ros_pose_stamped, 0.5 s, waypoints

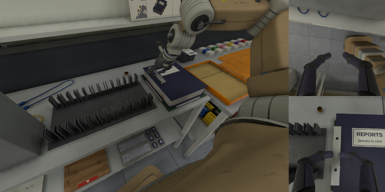R 442 -381 104, 47 -7 -88, -18 -98 -2, 14, tips 0 -16 130, 0 14 131. L 318 410 172, 0 0 -100, 0 -100 0, 30, tips 0 24 146, 0 -23 147. Base. Head -37 46. Camera 101 -48 428, 56 -41 -72, -60 -80 0
right_pose: {position: {x: 0.4424, y: -0.3807, z: 0.1040}, orientation: {x: 0.965, y: -0.092, z: 0.245, w: 0.011}}
right_gripper: {position: 0.0138}
right_thumb: {thumb_x: 0.0000, thumb_y: -0.0164, thumb_z: 0.1303}
right_index: {index_x: 0.0000, index_y: 0.0141, index_z: 0.1307}
left_pose: {position: {x: 0.3184, y: 0.4099, z: 0.1721}, orientation: {x: -1.000, y: 0.000, z: 0.001, w: 0.000}}
left_gripper: {position: 0.0298}
left_thumb: {thumb_x: 0.0000, thumb_y: 0.0235, thumb_z: 0.1459}
left_index: {index_x: 0.0000, index_y: -0.0229, index_z: 0.1467}
base: {forward: 0.0000, left: 0.0000, turn_left: 0.000}
head: {pan: -0.638, tilt: 0.801}

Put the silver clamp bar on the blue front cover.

right_pose: {position: {x: 0.4396, y: -0.3917, z: 0.0972}, orientation: {x: 0.965, y: -0.095, z: 0.245, w: 0.003}}
right_gripper: {position: 0.0000}
right_thumb: {thumb_x: 0.0000, thumb_y: -0.0101, thumb_z: 0.1267}
right_index: {index_x: 0.0000, index_y: 0.0039, index_z: 0.1255}
left_pose: {position: {x: 0.3187, y: 0.4101, z: 0.1720}, orientation: {x: -1.000, y: 0.000, z: 0.001, w: 0.001}}
left_gripper: {position: 0.0303}
left_index: {index_x: 0.0000, index_y: -0.0232, index_z: 0.1468}
base: {forward: -0.0003, left: -0.0001, turn_left: -0.001}
head: {pan: -0.636, tilt: 0.800}
